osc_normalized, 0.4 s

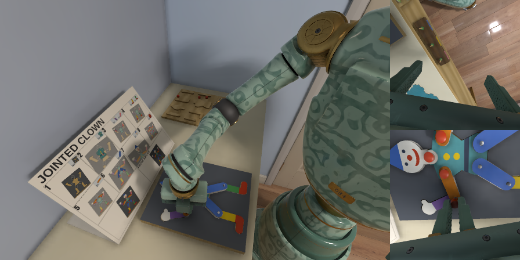R 483 -212 56, 0 0 -100, -80 60 0, 13. L 412 119 178, 0 0 -100, 0 100 0, 110. Base. Camera 596 7 603, -39 -61 -69, -85 53 1

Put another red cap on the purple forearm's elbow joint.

[0.003, -0.001, -0.014, 0.000, 0.000, 0.000, 1.00, 0.000, 0.000, 0.000, 0.000, 0.000, 0.000, -1.00, 0.000, 0.000, 0.000]
